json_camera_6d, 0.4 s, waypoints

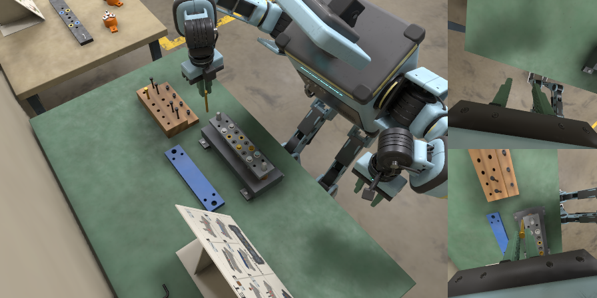R -56 -175 1086, 3 56 83, 82 -49 30, 12. L 370 120 943, 3 57 82, -65 -61 45, 42. Base. Camera 1028, -3 -57 -82
{"right": {"position": [-0.056, -0.175, 1.086], "rotation": [-0.572, -0.668, 0.475, 0.819, -0.488, 0.302], "gripper": 0.012}, "left": {"position": [0.370, 0.120, 0.943], "rotation": [-0.760, 0.546, -0.352, -0.649, -0.611, 0.454], "gripper": 0.042}, "base": [0.000, 0.000, 0.000]}

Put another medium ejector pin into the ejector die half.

{"right": {"position": [0.043, -0.116, 1.048], "rotation": [-0.572, -0.669, 0.474, 0.820, -0.487, 0.301], "gripper": 0.000}, "left": {"position": [0.370, 0.119, 0.943], "rotation": [-0.760, 0.546, -0.353, -0.649, -0.611, 0.453], "gripper": 0.042}, "base": [0.000, 0.000, 0.000]}
